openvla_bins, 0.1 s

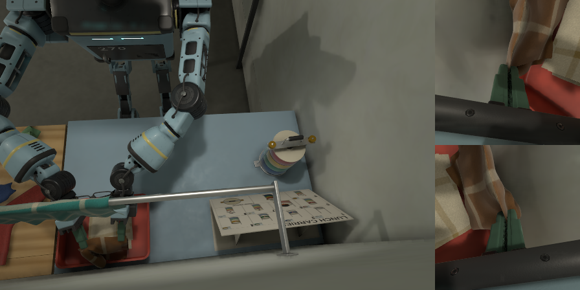R -425 314 881, 24 94 26, 12 24 -96, 3. L -312 296 898, -10 97 23, -14 -24 96, 2. Base. Camera 1106, 10 -36 -93

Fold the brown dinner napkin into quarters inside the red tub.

128 124 134 133 128 129 0 127 124 133 133 128 128 2 128 128 128
